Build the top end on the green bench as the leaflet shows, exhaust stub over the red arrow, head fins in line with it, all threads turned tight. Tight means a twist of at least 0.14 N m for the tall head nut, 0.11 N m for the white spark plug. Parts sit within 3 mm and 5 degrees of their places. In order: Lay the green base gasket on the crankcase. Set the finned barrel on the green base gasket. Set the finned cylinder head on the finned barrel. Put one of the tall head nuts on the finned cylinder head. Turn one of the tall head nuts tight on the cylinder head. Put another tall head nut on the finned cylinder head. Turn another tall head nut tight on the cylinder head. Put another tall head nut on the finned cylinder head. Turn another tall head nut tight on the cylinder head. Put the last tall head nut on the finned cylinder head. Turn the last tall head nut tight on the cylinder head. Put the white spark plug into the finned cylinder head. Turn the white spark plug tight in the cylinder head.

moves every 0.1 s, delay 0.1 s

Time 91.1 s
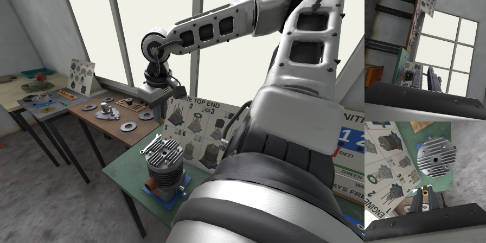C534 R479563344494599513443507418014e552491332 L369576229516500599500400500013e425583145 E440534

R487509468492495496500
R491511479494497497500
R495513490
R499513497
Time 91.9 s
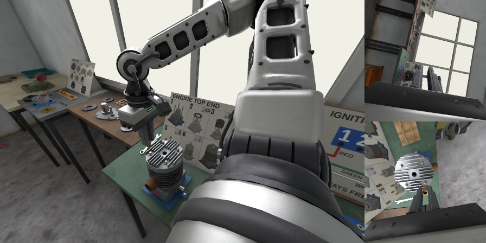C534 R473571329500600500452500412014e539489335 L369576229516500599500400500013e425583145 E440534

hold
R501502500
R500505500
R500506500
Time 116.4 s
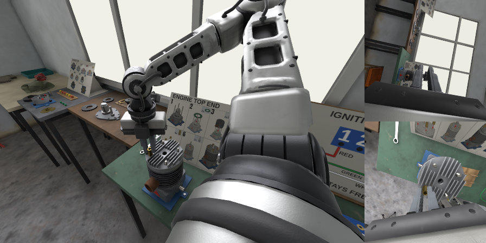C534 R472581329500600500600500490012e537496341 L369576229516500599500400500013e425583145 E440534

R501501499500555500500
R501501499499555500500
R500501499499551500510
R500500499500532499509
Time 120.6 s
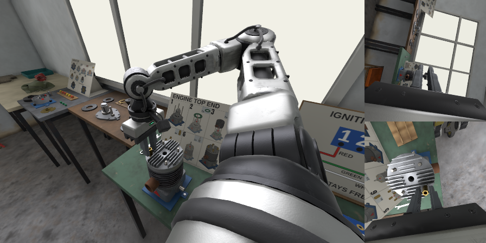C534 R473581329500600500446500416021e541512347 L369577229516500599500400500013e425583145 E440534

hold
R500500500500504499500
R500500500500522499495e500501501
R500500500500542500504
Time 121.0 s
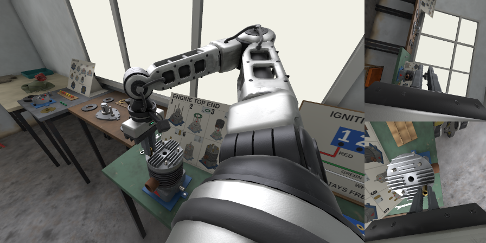C534 R473581329500600500445500417012e541511347 L369576229516500599500400500013e425583145 E440534

R500500500500553500500
R500500500500555500500
R501500500500555500500
R501500501500555500500
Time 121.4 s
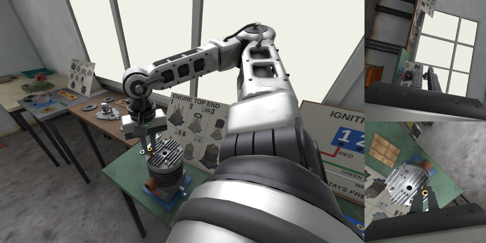C534 R473581329500600500404500472012e540510347 L369576229516500599500400500013e425583145 E440534

R501500501500554500500
R501500501500554500500e500498499
R501500500500555500500
R501500500500555500500
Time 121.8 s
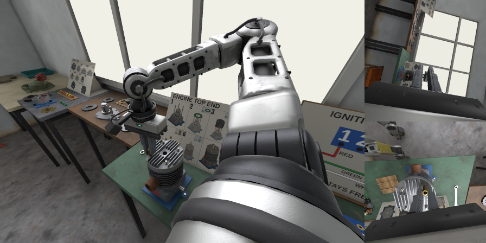C534 R473581329500600500413500549012e540508346 L369576229516500599500400500013e425583145 E440534

R501500500500555500500
R501500500500555499500
R502500500500555499500e499495498
R502500500500555500500
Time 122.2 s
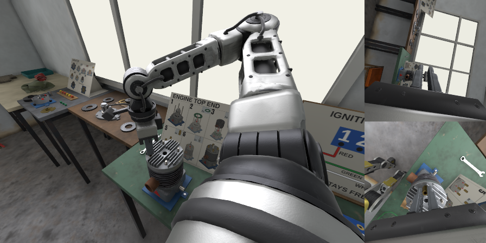C534 R472581329500600500476500597012e540505345 L369576229516500599500400500013e425583145 E440534

R502500500500555500500
R502500500500554499500
R501500500499554499500
R501500499499555499500
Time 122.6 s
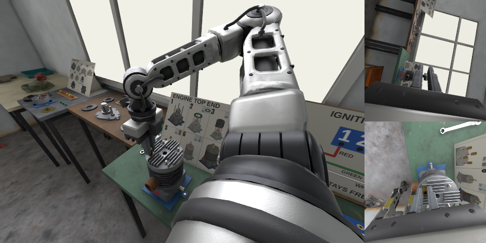C534 R472581329500600500553500585012e539502344 L369576229516500599500400500013e425583145 E440534

R501500499500555499500
R501500499500555499500e497490496
R501500499500555500500
R501500499500555500500
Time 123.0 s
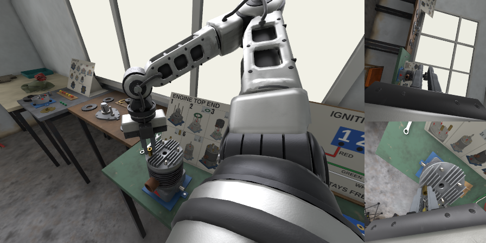C534 R473581329500600500598500520012e537498342 L369576229516500599500400500013e425583145 E440534

R501500499500554500500
R501500499500554500500
R501500499499555499500
R501500499499552499510
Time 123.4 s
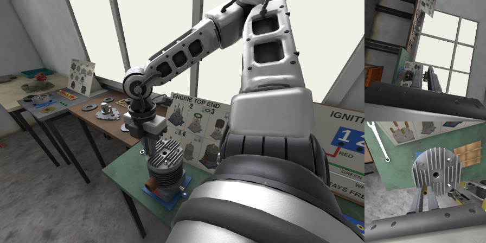C534 R473582329500600500583500444012e535492339 L369576229516500599500400500013e425583145 E440534

R500500500500534500509
hold
R500500500500502500500
hold
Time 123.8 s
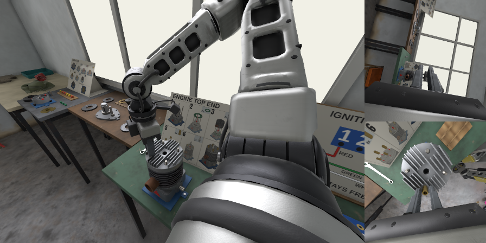C534 R473582329500600500546500411022e533487336 L369576229516500599500400500013e425583145 E440534

hold
R500500500500481500500
R500500500500461500500
R500500500500453500500e508517511
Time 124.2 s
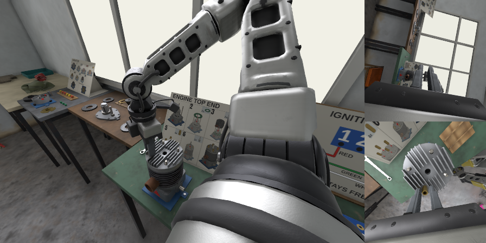C534 R473582329500600500562500421022e533488337 L369576229516500599500400500013e425583145 E440534

R500500500500453500500
R500500500500453500500
R500500500500456500500
R500500500500472500500
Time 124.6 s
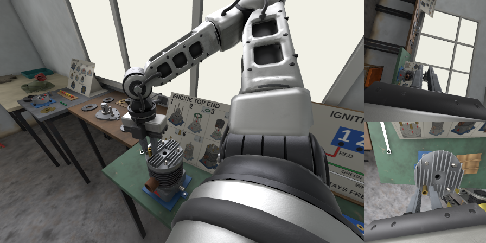C534 R473582329500600500598500479022e536495340 L369576229516500599500400500013e425583145 E440534

R500500501500489500500
R500500500
R500500500500500500479
hold
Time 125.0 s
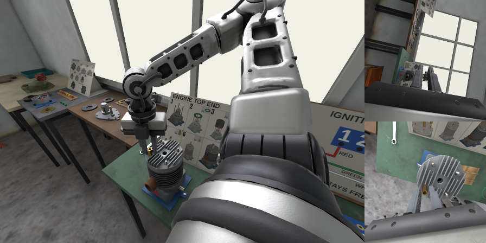C534 R473582329500600500600500496020e537496341 L369576229516500599500400500013e425583145 E440534

hold
R501500500500501500500
hold
R501500500500505500500
R501500500500510500500
R501500500500513500500
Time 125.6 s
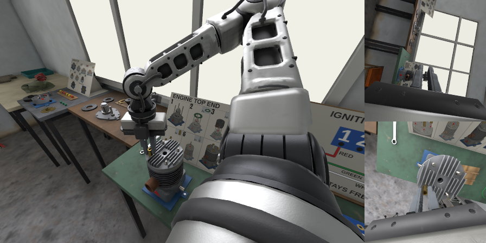C534 R473582329500600500600500494014e537496341 L369576229516500599500400500013e425583145 E440534

R501500500500512500500
R501500500500508500500
hold
hold
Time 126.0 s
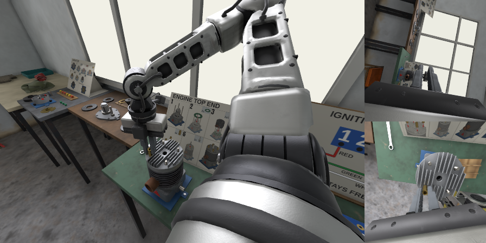C534 R473582329500600500598500480014e537495341 L369576229516500599500400500013e425583145 E440534

R501500500500501499513
hold
hold
hold
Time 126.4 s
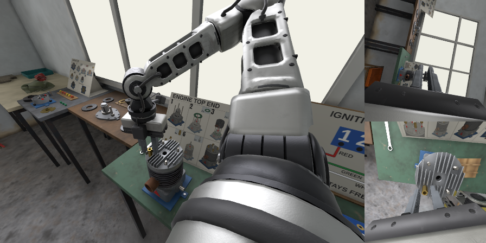C534 R473582329501600500598499479027e536495341 L369576229516500599500400500013e425583145 E440534

R500499500
R500491500
R500482501
R500477504501500501500
R502476511504499503500
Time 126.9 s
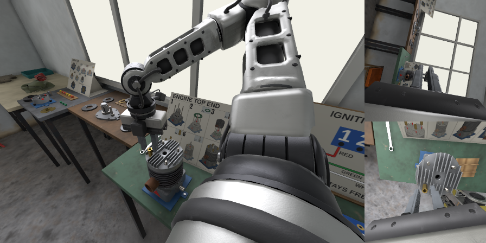C534 R473578329500600500598500479027e538494340 L369576229516500599500400500013e425583145 E440534

R505480526509498506500
R509485541514497508500
R513487551518496508500
R518487555520494507500
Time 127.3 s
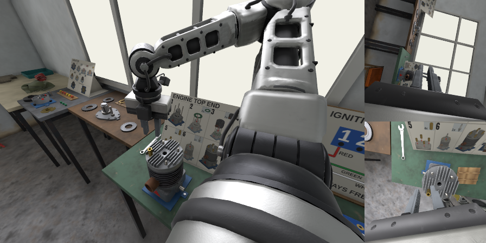C534 R475569339492599512598510482027e549496338 L369576229516500599500400500013e425583145 E440534

R524486554520493504500
R530485551520492500500
R537484546519491495500
R543484541517489491500
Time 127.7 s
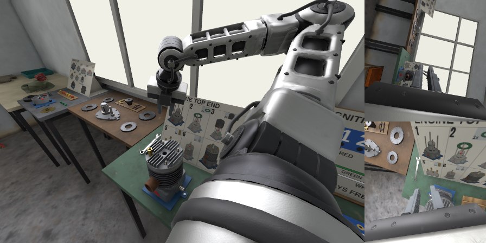C534 R484563362483591537598519496027e564502331 L369576229516500599500400500013e425583145 E440534

R547484537514486487500
R548484533510484483500
R549485530506481480500
R549486528502478478500
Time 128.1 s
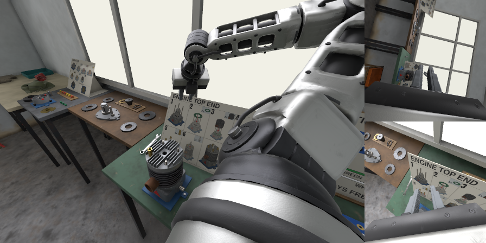C534 R504557377490585552598501518027e573496319 L369576229516500599500400500013e425583145 E440534

R549487525497476477500
R547490522493475478500
R544495519490473480500
R542501517488472482500
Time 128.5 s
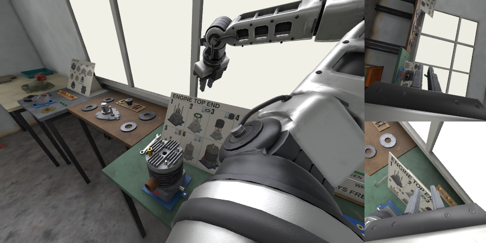C534 R524551388500588547582473551027e577496313 L369576229516500599500400500013e425583145 E440534

R540509516486471485500
R538517515485470488500
R536529513483471491500
R533539511483472494500
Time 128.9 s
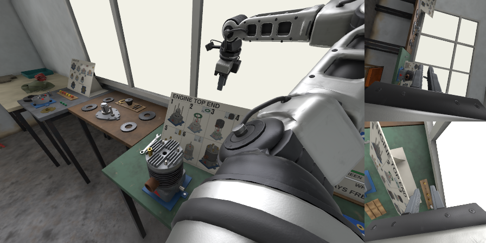C534 R542555395503596529547473584027e577501317 L369576229516500599500400500013e425583145 E440534

R529546509484474497500
R526549507485477499500
R519552505489483500500
R511554503494490500500
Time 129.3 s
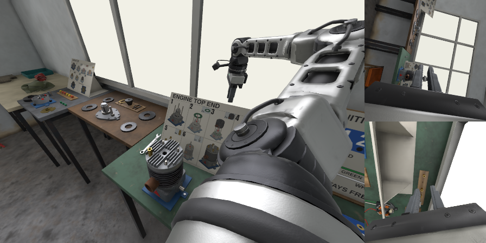C534 R555573399501600506511494599027e575511327 L369576229516500599500400500013e425583145 E440534

R505556501498495500500
R502555500
R500550500
R500543500
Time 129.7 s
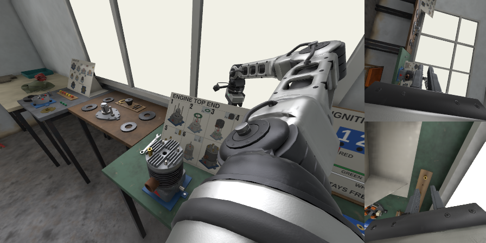C534 R558597399500600500501500600027e572519333 L369576229516500599500400500013e425583145 E440534

R500531500500500500500
R500519500
R500509500
hold
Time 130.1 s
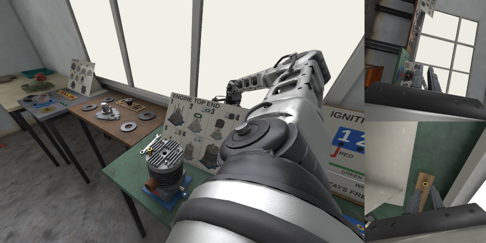C534 R558611399500600500501500600027e569523336 L369576229516500599500400500013e425583145 E440534

hold
hold
R501507500
R501514500500501500500
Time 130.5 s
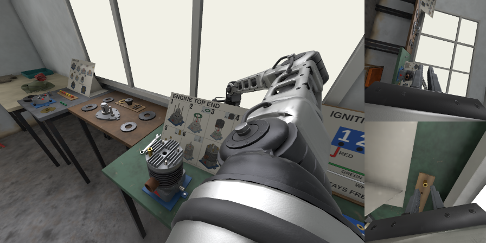C534 R558612400500600500501500600027e569524336 L369576229516500599500400500013e425583145 E440534

R500521500500502500500
R500523500
R500519500
R500513500
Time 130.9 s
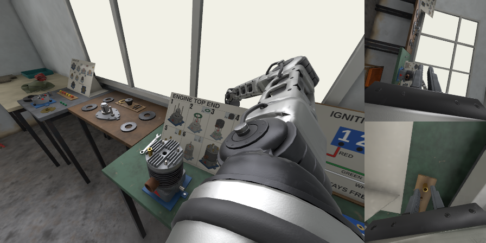C534 R558621399500600500503500600027e567527339 L369576229516500599500400500013e425583145 E440534

R500507500
hold
hold
R500500500500500499481
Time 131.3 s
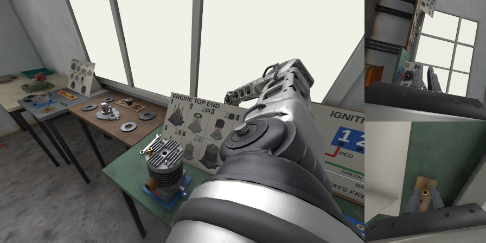C534 R558623399500600500503500600027e565529340 L369576229516500599500400500013e425583145 E440534

hold
R500500500500500500500
hold
R500500500
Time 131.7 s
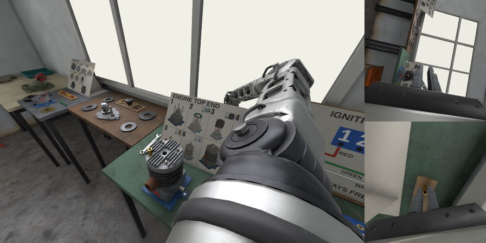C534 R558623400500600500503500600012e565529340 L369576229516500599500400500013e425583145 E440534

hold
R500500500500500500504
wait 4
R500491500
R500480500
R500465500
R499454500e514485487
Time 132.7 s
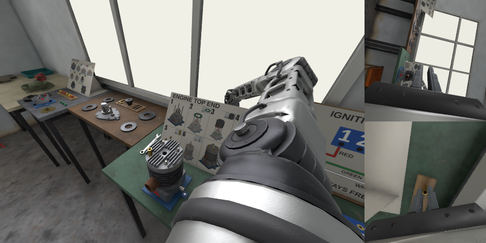C534 R558619399501600500503500600012e567527338 L369576229516500599500400500013e425583145 E440534

R500447500
R500445500
R500445500
R499445499501499500500
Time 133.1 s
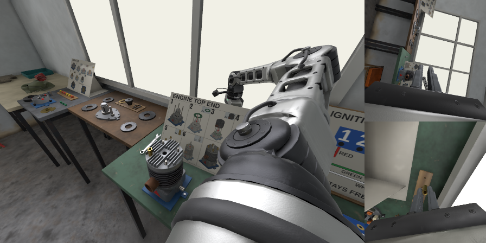C534 R558598400500600500503500600012e572519333 L369576229516500599500400500013e425583145 E440534

R496447496504495499500
R492449492507490498500e512482480
R486453488512483495500
R481456484517477493500
